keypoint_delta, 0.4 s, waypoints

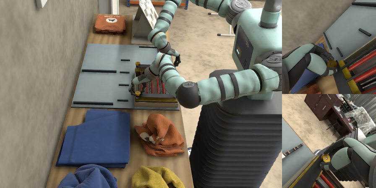R 206 845 1223, 1 100 0, 99 -1 14, 21, tips 13 20 104, 20 53 106, 5 53 106. L 25 845 982, 0 100 1, 99 0 14, 20, tips 12 -23 105, 21 -55 106, 6 -56 106. Base. Camera 927, 3 66 75, 100 -5 0

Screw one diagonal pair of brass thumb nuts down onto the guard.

R502501500521499520475499480t501517496i498493497m499492496 L500501500479501478524501517t501484495i498510497m500508496 B500500500
